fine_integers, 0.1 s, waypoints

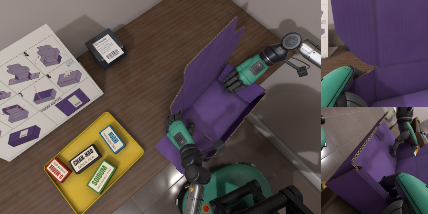R 555 -135 781, 25 10 -96, -35 94 1, 59, tips 15 15 125, 21 87 125, 4 90 125, -13 89 121, -27 90 109. L 509 113 777, 47 -47 -75, -86 -42 -28, 32, tips 22 -27 123, 21 -74 126, 4 -74 125, -12 -79 122, -26 -72 109. Base. Camera 381 244 1449, 29 -9 -95, -40 -92 -3
55522,-13474,78071,-5170,28317,767,5870,1523,1506,12472,2130,8726,12537,431,9027,12549,-1264,8913,12136,-2722,9008,10891,50911,11275,77749,23141,-16201,10633,3238,2239,-2650,12311,2119,-7424,12584,378,-7352,12545,-1152,-7910,12218,-2631,-7228,10901,0,0,0

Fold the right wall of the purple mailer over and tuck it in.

55665,-13575,78029,-5151,28334,775,5590,1519,1737,12471,2122,8631,12542,423,9007,12549,-1256,8873,12206,-2725,9020,10898,50617,11319,76537,23268,-15846,10320,3719,1549,-2074,12408,2125,-7223,12566,375,-7343,12549,-1253,-6803,12110,-2749,-6961,10900,-31,18,0
